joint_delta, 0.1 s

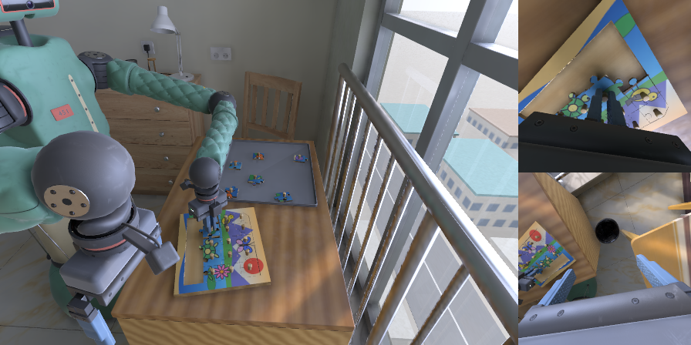R joints 107 63 -95 81 -84 101 -162, 828 -595 325, 0 0 -100, 0 -100 0, 110. L joints 78 10 -86 89 -102 91 50, 744 -182 39, 0 0 -100, 48 88 0, 10. Torso joints 559. Base. Camera 1053 -779 702, -21 80 -56, 96 26 2

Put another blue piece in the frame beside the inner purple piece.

L499499499499499499500490 B500500500
